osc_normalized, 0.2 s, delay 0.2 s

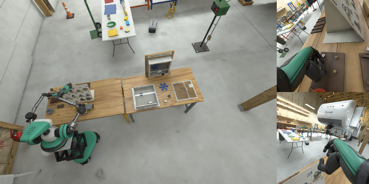R 601 -316 422, 66 -17 -73, 39 -76 53, 13, tips 17 27 106, 17 67 108, 7 44 74, -10 40 66, -22 39 59. L 688 75 21, -15 -10 -98, -58 81 1, 0, tips 18 -35 106, 19 -55 108, 7 -43 67, -10 -41 59, -21 -41 54. Base. Camera -328 -1144 1757, 45 -1 -89, -16 -99 -7

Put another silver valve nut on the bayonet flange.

[0.000, 0.000, 0.000, 0.000, 0.000, 0.000, 0.74, 0.000, 0.000, 0.000, 0.000, 0.000, 0.000, 0.000, 0.000, 0.000, 0.000, 0.000, 0.000, 0.000, 0.000, 0.000, -0.093, 0.001, 0.056, 0.000, 0.000, 0.000, 0.99, 0.000, 0.000, 0.000, 0.000, 0.000, 0.000, 0.000, 0.000, 0.000, 0.000, 0.000, 0.000, 0.000, 0.000, 0.000, 0.000, 0.000, 0.000]
